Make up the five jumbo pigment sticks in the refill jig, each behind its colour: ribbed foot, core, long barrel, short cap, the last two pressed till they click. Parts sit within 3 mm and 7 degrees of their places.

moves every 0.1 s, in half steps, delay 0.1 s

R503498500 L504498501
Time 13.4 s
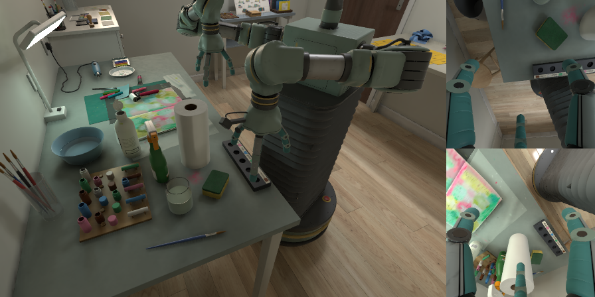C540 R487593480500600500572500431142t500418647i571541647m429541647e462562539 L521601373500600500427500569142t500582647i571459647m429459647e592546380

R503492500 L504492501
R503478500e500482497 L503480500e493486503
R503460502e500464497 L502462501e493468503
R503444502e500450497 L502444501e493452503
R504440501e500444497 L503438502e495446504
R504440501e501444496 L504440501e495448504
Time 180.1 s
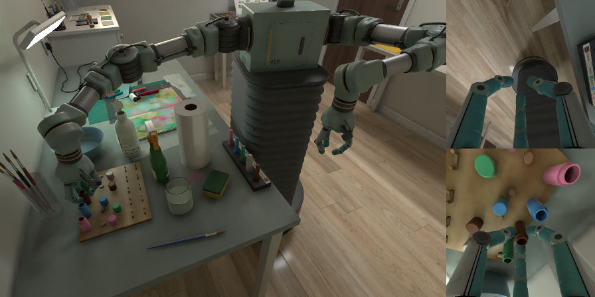C540 R391644374488599498408488463019t500483646i516509646m486508646e423567440 L582622405500600501409501458028t500522647i519489647m481489646e647548427

Rm512492494
Ri487493493
Rt500510495
hold
R503492502
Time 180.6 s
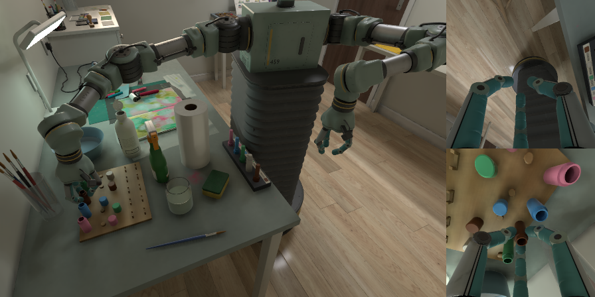C540 R391644374488599498408488463018t500484646i516509646m486508646e423567440 L582622405500600501409501458028t500522647i519489647m481489646e647548427

R506476502
R514458500
R540442496
R569436490500498500500
R599432485
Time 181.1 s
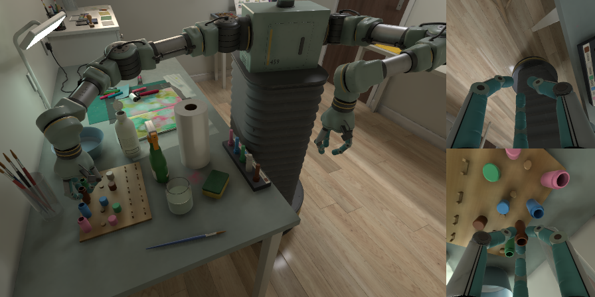C540 R395637374488599498408488463018t500484646i515509646m486508646e421563442 L582622405500600501409501458028t500522647i519489647m481489646e647548427

R616432485501496498500
R627436488501494498500
R631440493501494498500
R634446498501494498500
R638452503501494498500
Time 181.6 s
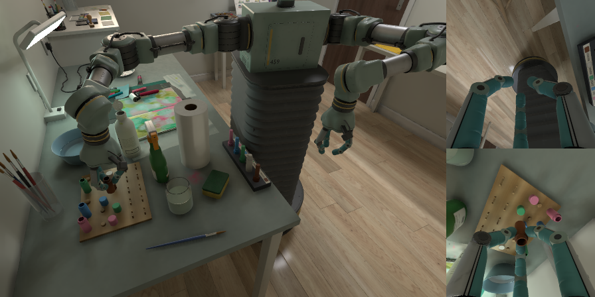C540 R420624371488599498409489460018t500484646i515509646m486508646e421559442 L582622405500600501409501458028t500522647i519489647m481489646e647548427

R639460509501494498500
R640466514501494498500
R640472521500494497500
R641478527500494497500
R639484533501494498500
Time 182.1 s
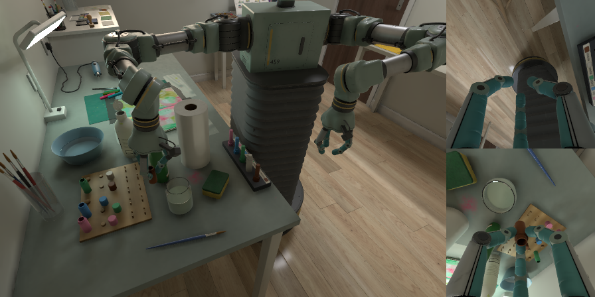C540 R452615372489599498411489455018t500484646i515509646m486508646e425556436 L582622405500600501409501458028t500522647i519489647m482489646e647548427

R638490537501494498500
R639496543501494498500
R637502546500494497500
R636504551501494498500
R633506551501494498500
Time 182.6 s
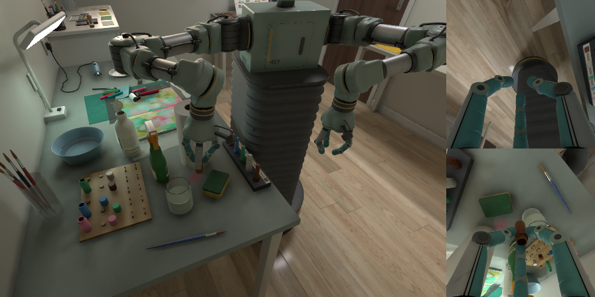C540 R485614381490599497414490451018t500484646i515509646m486508646e434556425 L582622405500600501409501458028t500522647i519489647m482489646e647548427

R632510553501494498500
R629512550500494497500i487494493
R617512547
R601512541501496498500
R578516531501498498500
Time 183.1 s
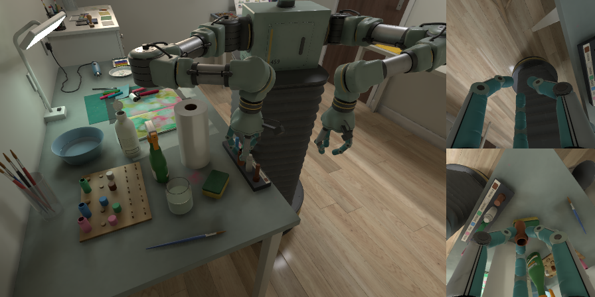C540 R517617393491600497416491447018t500484646i515509646m486508646e455559409 L582622405500600501409501458028t500522647i519489647m481489646e647548427

R557518524
R532512513
hold
hold
R500498503
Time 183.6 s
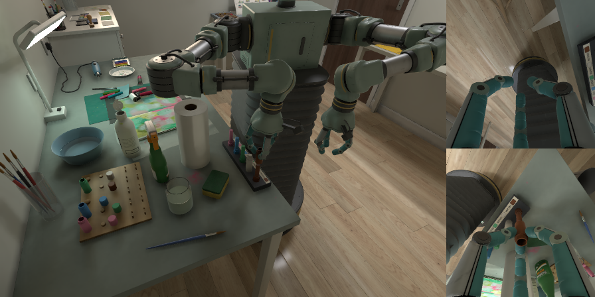C540 R527620397492600498416492446018t500484646i515509646m486508646e462561405 L582622405500600501409500458028t500522647i519489647m481489646e647548427

hold
R500500503
R502510501500500503500
R502522501499500504500
R503534502499500504500
R502542504
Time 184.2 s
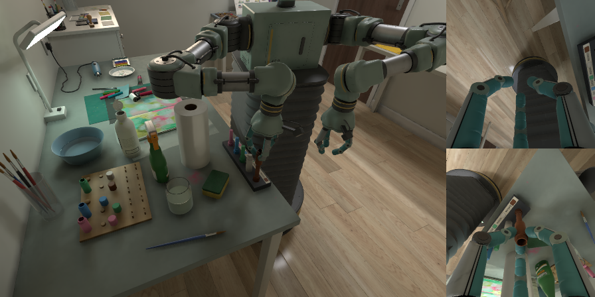C540 R527622397490600498416491446018t500484646i515509646m486508646e463562405 L582622405500600501409500458028t500522647i519489647m481489646e647548427

R500548503
R500550503
R500542503
R500532503
R500524503
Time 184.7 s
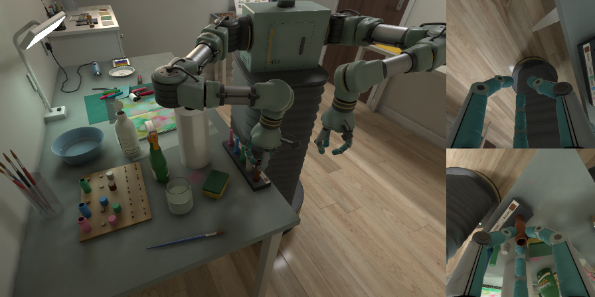C540 R527633397489599498416490446018t500484646i515509646m486508646e464569405 L582622405500600501409500458028t500522647i519489647m481489646e647548427

R502518501
hold
R499506502
hold
hold
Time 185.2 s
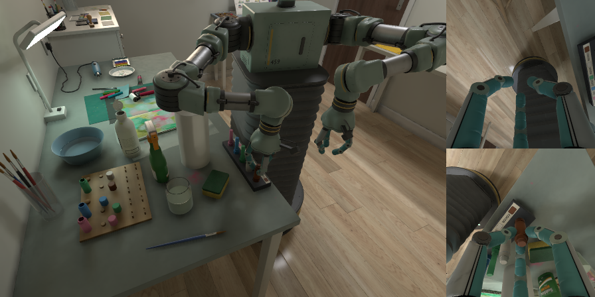C540 R527637397489599498416490446018t500484646i515509646m486508646e464572405 L582622405500600501409500458028t500522647i519489647m481489646e647548427

hold
R500502503t500513494i483491491m516489490
R500510503t500523486i471484479m528483478
R500516503t500532477i462478465m538478464
R500518503t500532477m538478464
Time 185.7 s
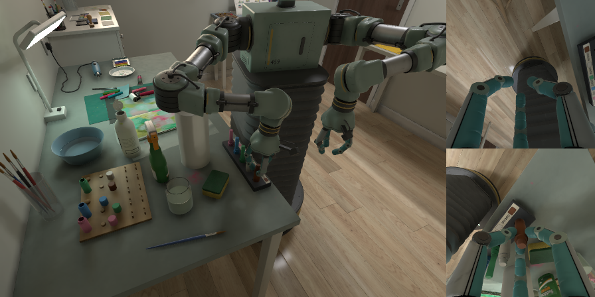C540 R527639397490599497416490446016t500485645i514509645m486508645e464572405 L582622405500600501409500458028t500522647i519489647m481489646e647548427

R500522503t500531478
R499526502t500530479
Rt500530479
R498524503
hold
hold
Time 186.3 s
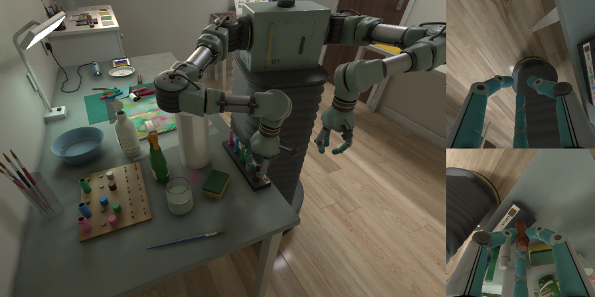C540 R527640397490599497416490446015t500487644i513510644m486508645e464573405 L582622405500600501409500458028t500522647i519489647m481489646e647548427

R498514503
R496506502
R496498502
R498492503t500523486i471481478m532482476
Rt500508496i489493494m512493494
R500494503t500499500i500501500m500501500
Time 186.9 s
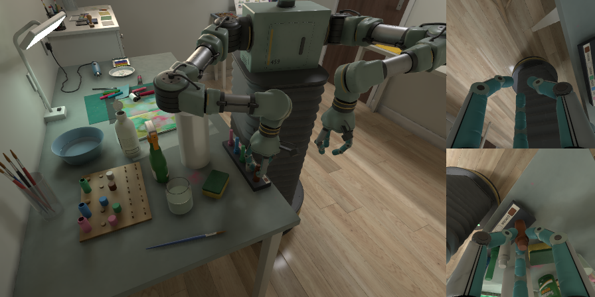C540 R527639397490599498416490446016t500486644i514510645m486508646e464572405 L582622405500600501409501458028t500522647i519489647m481489646e647548427

Rt500499500i501501500m499501500
R500496503t500498499i501502499m498501499
Rt500497499i502502499m497501499
Rt500492501i506503501m493504500
Rt500492502i507502501
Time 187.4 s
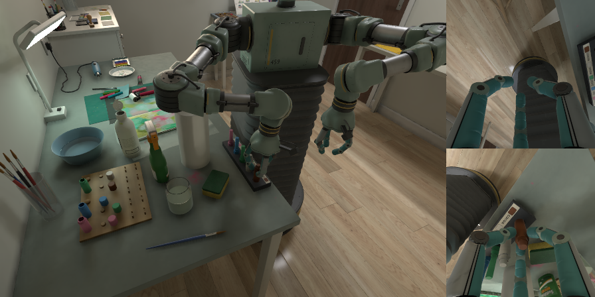C540 R527639397489599498416490446024t500482644i517512645m482510646e464572405 L582622405500600501409500458028t500522647i519489647m481489646e647548427

Rt500493502
Ri503500501
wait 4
R499498502
hold
hold
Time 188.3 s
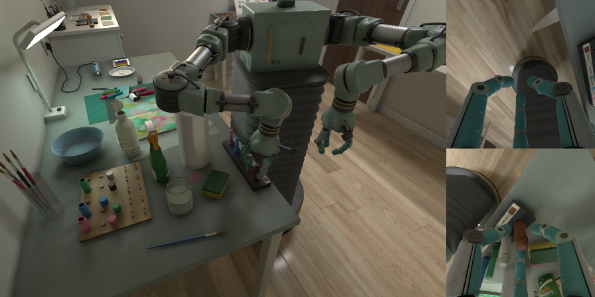C540 R527639397489599498416490446038t500474646i523514647m477514646e464572405 L582622405500600501409500458028t500522647i519489647m481489646e647548427

hold
R500470503
R497444500
R486426492
R466428483t500502500i497498500m503498500
R431430466t500506498i492495497m508495497
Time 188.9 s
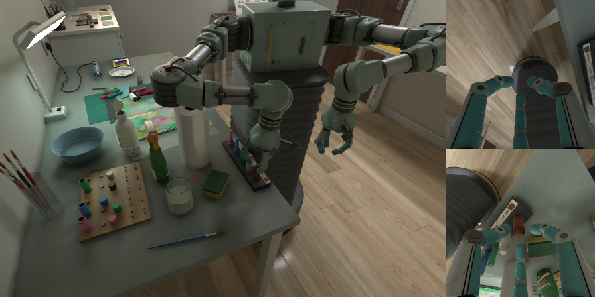C540 R525629396490599497416490446038t500474646i523514647m477513646e461564406 L582622405500600501409500458028t500522647i519489647m481489646e647548427

R400436451501502498500t500502500i498498500m502499500e421460545
R377448441501504498500t500507498i490494496m510495496
R368460440500504497500t500499501i502501501m498501501
R363474441500504497500t500498501
R362484445
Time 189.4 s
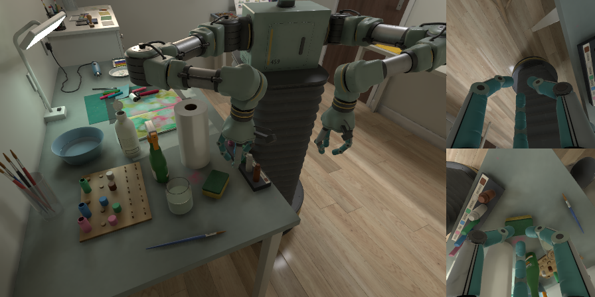C540 R503618385491600498415491448022t500480645i515509644m484509644e445557416 L582622405500600501409500458028t500522647i519489647m481489646e647548427

R358496450500502497500m497502501
R358504458500502497500m499501501
R354514467500504497500
R355520475500504497500
R354528487501504498500
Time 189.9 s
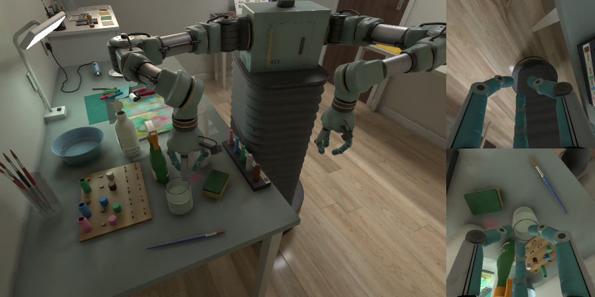C540 R470618373494600499414495450032t500476646i520511646m479512646e430556430 L582622405500600501409500458028t500522647i519489647m481489646e647548427

R355534500501504498500
R356540515500504497500
R360542530
R366542547500502497500
R373544561501502498500
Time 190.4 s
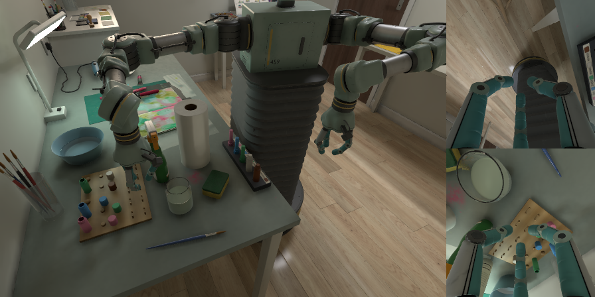C540 R435627373497600500412497452032t500476646i520511646m479512647e421560442 L582622405500600501409501458028t500522647i519489647m482489646e647548427

R381544577501504498500
R393542588
R409536592500502497500
R427532588
R448530573
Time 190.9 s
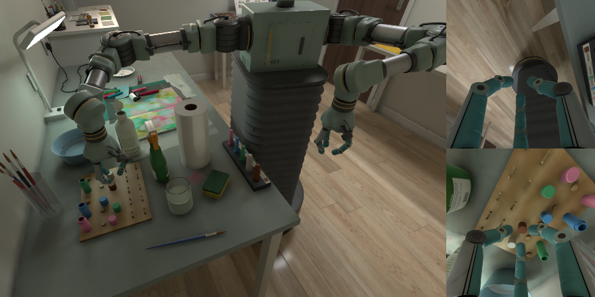C540 R408637390499600500411499454032t500476646i520511646m479512647e414562459 L582622405500600501409501458028t500522647i519489647m481489646e647548427

R466528554500502500500
R484518533
hold
hold
hold
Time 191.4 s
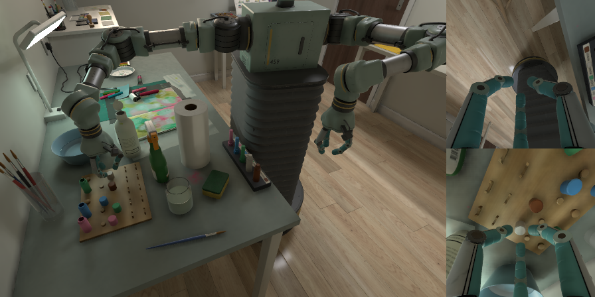C540 R400643401500600500411500455032t500476646i520511646m479512647e411561468 L582622405500600501409501458028t500522647i519489647m481489646e647548427

hold
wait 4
R504510501
R504522501
R503530502
R502524501
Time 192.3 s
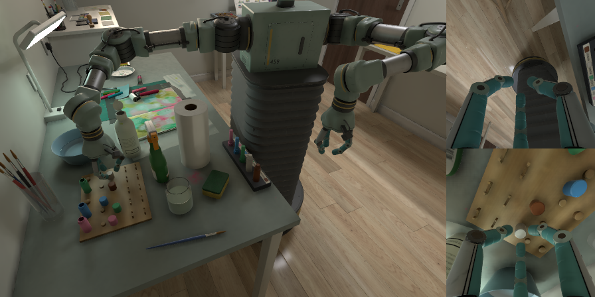C540 R400646401500600500411500455032t500476646i520511646m479512647e411562467 L582622405500600501409501458028t500522647i519489647m481489646e647548427

R500514503
hold
hold
Rt500503500i497499500m504498500
Rt500504500i497498500m504497500
Rt500504500i497498500m504497500
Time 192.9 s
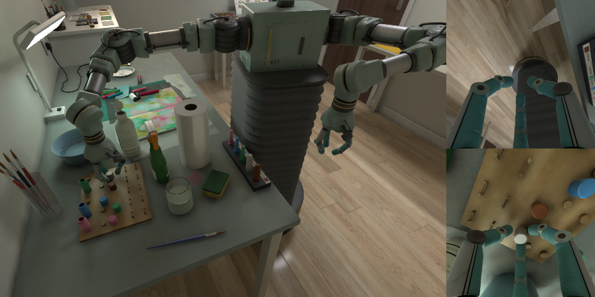C540 R400649401500600500411500455031t500477646i520511646m480512647e412562466 L582622405500600501409501458028t500522647i519489647m481489646e647548427

Rt500504500i497498500m505497500
Rt500504500i497498500m505498500
Rt500504501i496498501m505497500
Rt500501500i499500500m502499499
Rt500504498i494497497m507496496
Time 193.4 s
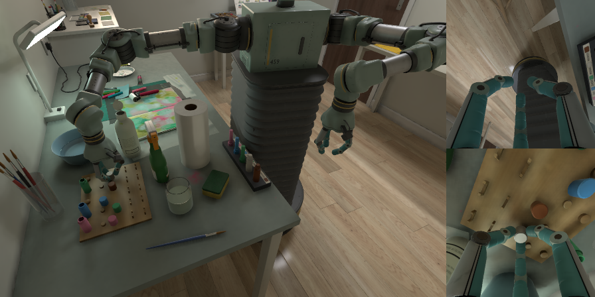C540 R400649401500600500411500455020t500482647i516509647m485509648e412562466 L582622405500600501409501458028t500522647i519489647m481489646e647548427

Rt500508495i489494493m512493493
Rt500510495i486492492m514492492
Rt500510495i488493493
hold
hold
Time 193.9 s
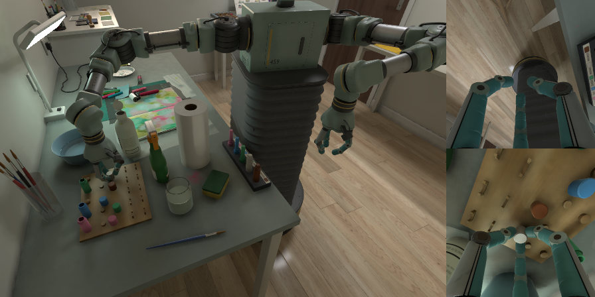C540 R400649401500600500411500455017t500483646i515509646m486508646e412562466 L582622405500600501409501458028t500522647i519489647m481489646e647548427

R507480493
R514462480
R532446459
R549442439500502500500
R570436422
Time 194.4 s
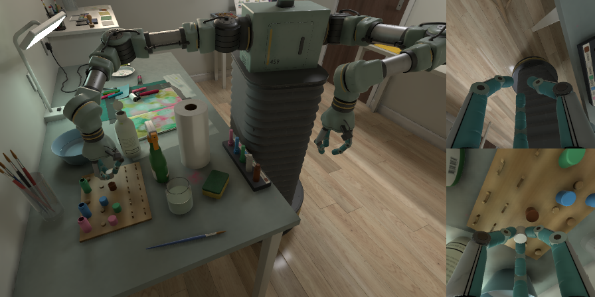C540 R403643396500600500411500455017t500483646i515509646m486508646e412562464 L582622405500600501409501458028t500522647i519489647m481489646e647548427

R585434416500504500500
R601434420500506500500e529492422
R610438429e530486423
R620442443500506500500
R626448455
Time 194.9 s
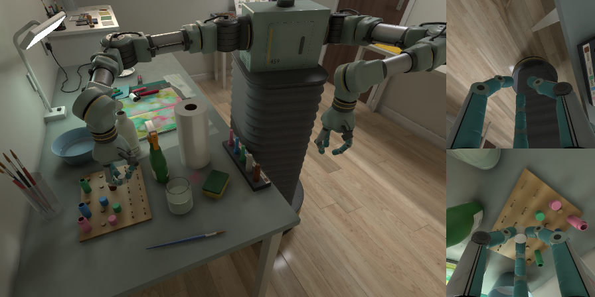C540 R425629378500600500409500458017t500483646i515509646m486508646e418561449 L582622405500600501409501458028t500522647i519489647m481489646e647548427

R634454468500506500500
R639460481500506500500
R642466498500506500500
R641472512500506500500
R641478527500506500500
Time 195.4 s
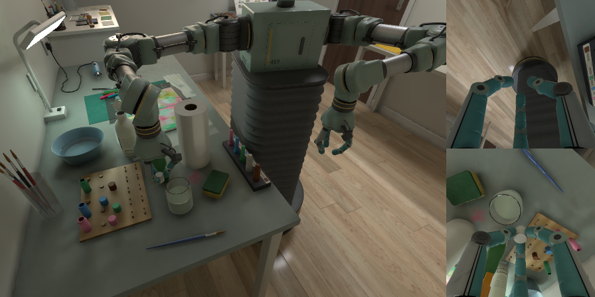C540 R460619373500600500407500463017t500483646i515509646m486508646e426558435 L582622405500600501409501458028t500522647i519489647m481489646e647548427

R640484539500506500500
R637490549500506500500
R633496558500506500500
R629502568501506498500
R625506577
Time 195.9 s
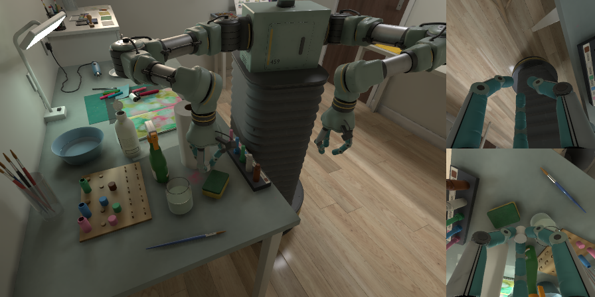C540 R489617382499600500406499467017t500483646i515509646m486508646e433558427 L582622405500600501409501458028t500522647i519489647m481489646e647548427

R617512584501504498500
R610516586498504499500
R597520581498504499500
R582522574501504498500
R562524561
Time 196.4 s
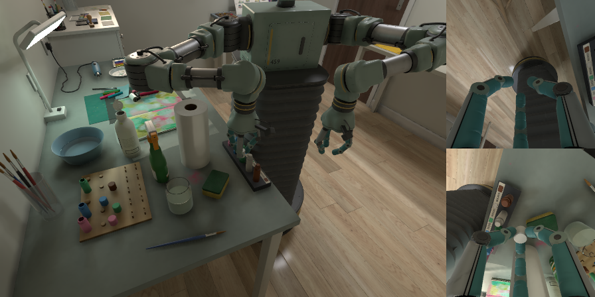C540 R514621401499600500405499470017t500483646i515509646m486508646e445563416 L582622405500600501409501458028t500522647i519489647m481489646e647548427

R544522549
R523514529
hold
R502500504
hold
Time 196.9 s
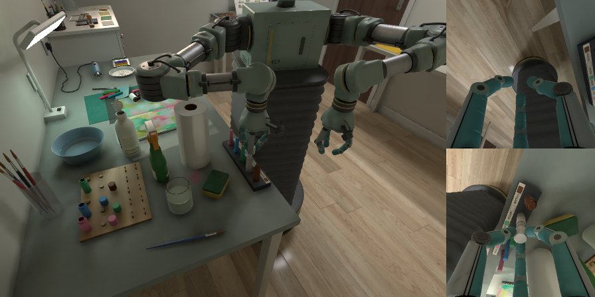C540 R522625409500600501404500471017t500483646i515509646m486508646e452567411 L582622405500600501409501458028t500522647i519489647m481489646e647548427

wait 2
Ri489492494
R499498502503500502500
R499500502511502505500
R499506502517502507500
R500512500514500508500
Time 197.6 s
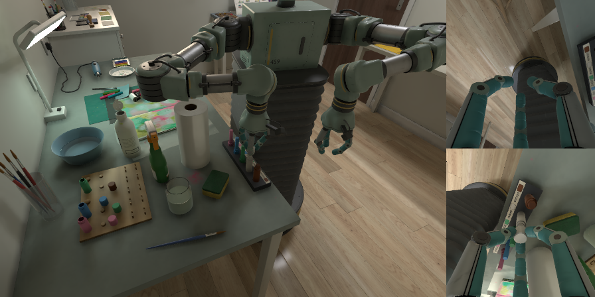C540 R521626409498600505404499471017t500483646i515508646m486508646e452567411 L582622405500600501409501458028t500522647i519489647m481489646e647548427

R503516500513500512500
R505516496517500517500
R509514494522500521500
R510508493524500522500
R510506493519500521500
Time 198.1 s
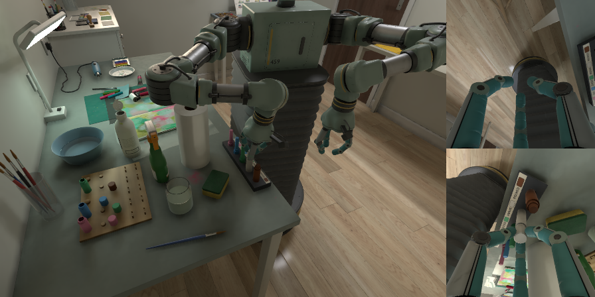C540 R522630408486597520405492471017t500483646i515508646m486508646e460568407 L582622405500600501409501458028t500522647i519489647m481489646e647548427

R509504494516500519500
R504504501512500511500
R497502508507500505500
R492500511497500498500
R489498512485500487500
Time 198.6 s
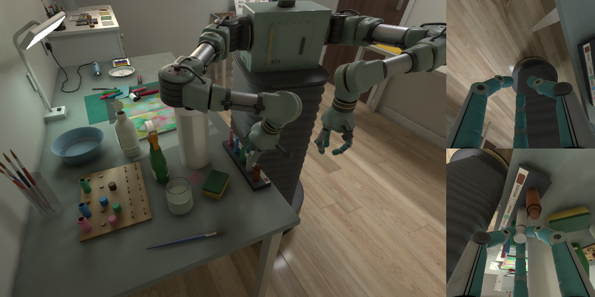C540 R522631408476592530406485470017t500483646i515508646m486508646e468567403 L582622405500600501409500458028t500522647i519489647m481489646e647548427

R492498511475500477500
R493498510471500472500
R494498508474500474500
R497500505480500480500
R500500503488500489500
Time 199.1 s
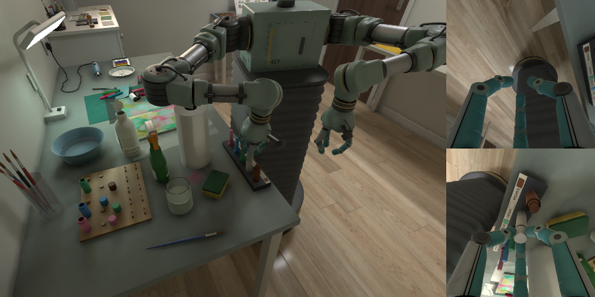C540 R521631409493599512404497471017t500483646i515508646m486508646e457569408 L582622405500600501409500458028t500522647i519489647m481489646e647548427

hold
R503498502498500499500
hold
hold
hold
hold
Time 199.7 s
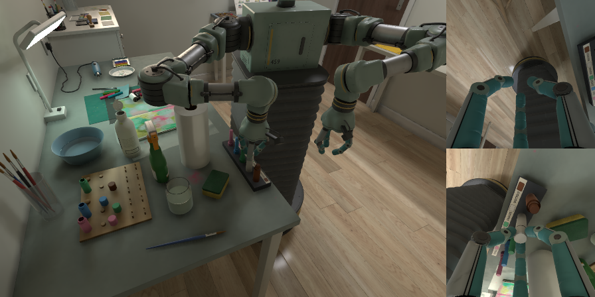C540 R521632409497600508404499471017t500483646i515508646m486508646e454570410 L582622405500600501409501458028t500522647i519489647m481489646e647548427

Ri488494494m512492493
R500500500
hold
hold
R500498503
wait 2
R500504503t500518490i479487486m523487484
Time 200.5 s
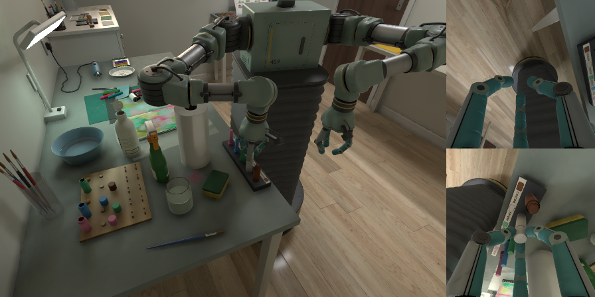C540 R521632409497600508404499471017t500483646i515509646m486507646e453570410 L582622405500600501409501458028t500522647i519489647m481489646e647548427

R500510503t500529481i467480472m535480470
R500514503t500532477i463478465m539478463
R500518503i464478467
R500522503
R499526502t500530479
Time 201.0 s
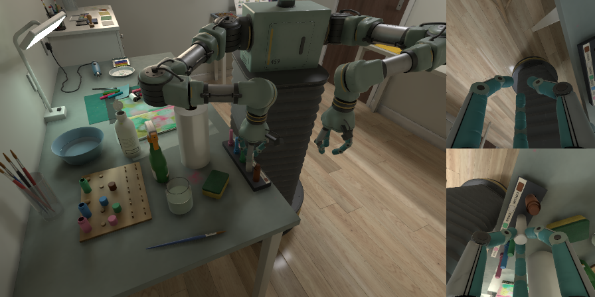C540 R521633409497600507404499471015t500485644i513509644m487508646e453571411 L582622405500600501409500458028t500522647i519489647m481489646e647548427

Ri464478467
R498524503
hold
hold
R498516503
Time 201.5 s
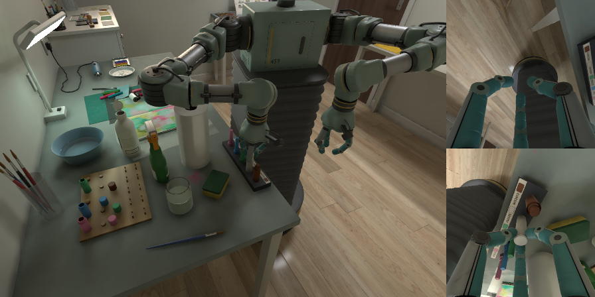C540 R521634409497600507404499471015t500485644i513509644m486507645e454572411 L582622405500600501409500458028t500522647i519489647m481489646e647548427

R498508503
R498500503
R498494503t500523486i471482478m532482475
R499494504t500509496i489493495m513493494
Rt500499500i500501500m500501500
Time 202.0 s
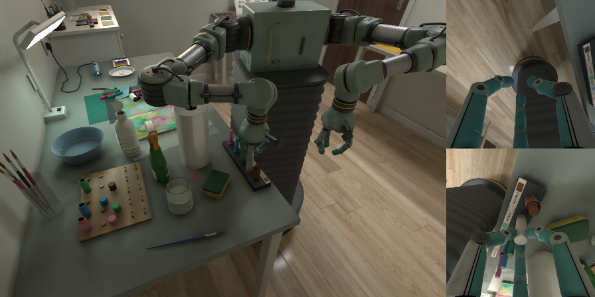C540 R521633409497600508404499471015t500485644i513509644m486507646e453571411 L582622405500600501409501458028t500522647i519489647m481489646e647548427

Rt500498500i501501500m499501500
Rt500497499i502501499m498501499
Rt500497499i503501499m498501499
Rt500492501i507503501m493505500
Ri508503502
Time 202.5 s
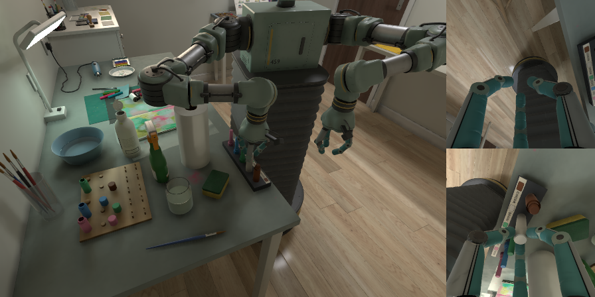C540 R521633409497600508404499471022t500481644i515511644m483509646e453571411 L582622405500600501409500458028t500522647i519489647m481489646e647548427

Rt500495502i506502502
Rt500498501
Rt500499501
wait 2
R497478498
R488458489
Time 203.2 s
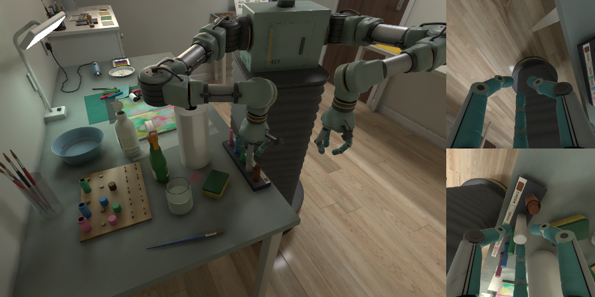C540 R521633409497600508404499471038t500473647i523514646m476513647e453571411 L582622405500600501409501458028t500522647i519489647m481489646e647548427

R468444465498502499500
R443444442500504500500t500503500i498498500m503499500
R418448422500506500500t500506498i493496498m508496497
R401454412497506500500t500502500i498498500m502499500
R390464409497508500500t500507498i492495497m508495497
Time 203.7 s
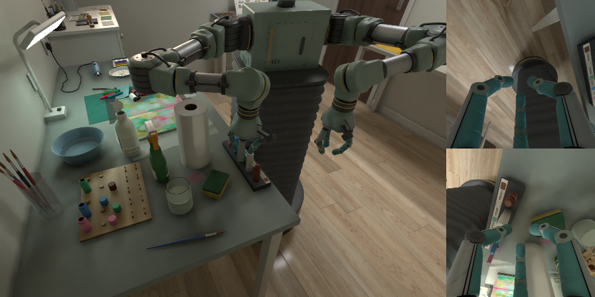C540 R512622399497600508404499473032t500476646i521512646m479512646e446562415 L582622405500600501409500458028t500522647i519489647m481489646e647548427

R382474413497508500500t500498501i502501501m498501501
R375484420497508500500t500498501m498501501
R370492427494508501500
R365500438494510501500
R362508448494510501500
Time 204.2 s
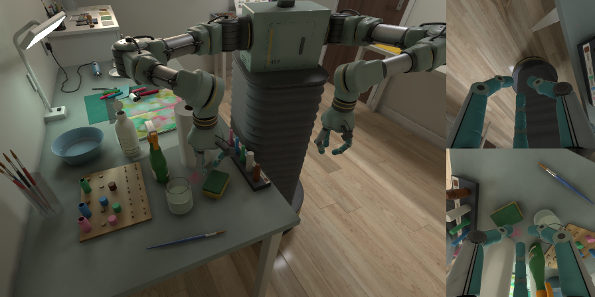C540 R484617378498600506402500480030t500477647i520512646m480511646e435557425 L582622405500600501409501458028t500522647i519489647m481489646e647548427

R358514462494510501500
R355520475496510502500
R354524494497510500500
R355528510497510500500
R357530528496508499500
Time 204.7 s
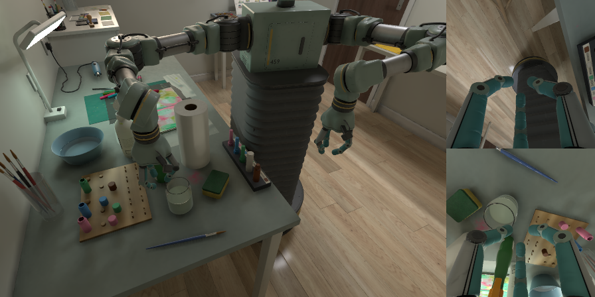C540 R450621369499600504401500488031t500476647i520512646m480512646e427558434 L582622405500600501409501458028t500522647i519489647m481489646e647548427

R362532541494508501500
R369536559496508502500
R381540570497508500500
R400548574497506500500
R422552567497504500500
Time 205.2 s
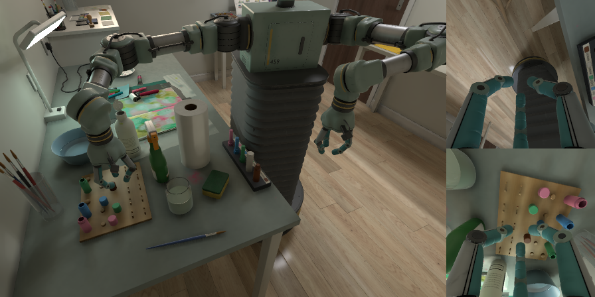C540 R418630379500600501400500495031t500476647i520512646m480512646e418561449 L582622405500600501409501458028t500522647i519489647m481489646e647548427

R451556548
R473554530500502500500
R492536514
hold
hold
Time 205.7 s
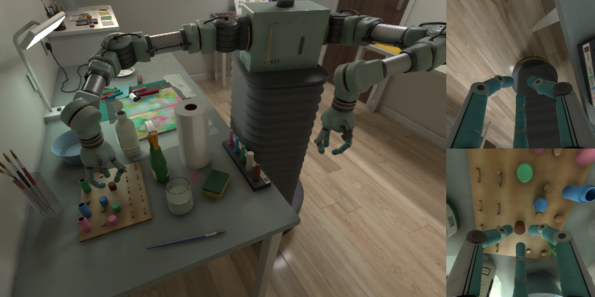C540 R406643389500600500400500497031t500476647i520512646m480512646e415563456 L582622405500600501409501458028t500522647i519489647m481489646e647548427

R502496504
hold
hold
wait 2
R504496501
hold
